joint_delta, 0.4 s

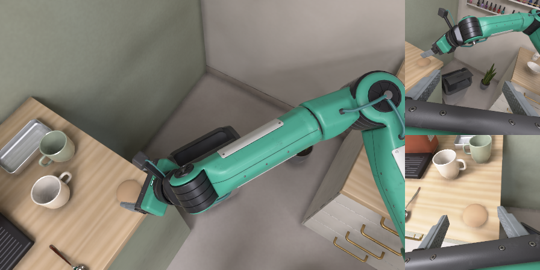R joints 117 35 -108 101 -113 52 62, 725 -106 975, 74 22 -63, 29 -96 0, 86. L joints 73 34 -27 130 -94 77 24, 455 52 1116, 37 -85 -37, -91 -41 4, 110. Torso joints 432. Camera 436 -49 1641, 31 -34 -89, -83 -56 -7

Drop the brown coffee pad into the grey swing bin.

R457476490463461472512500 L499500500500500500500500
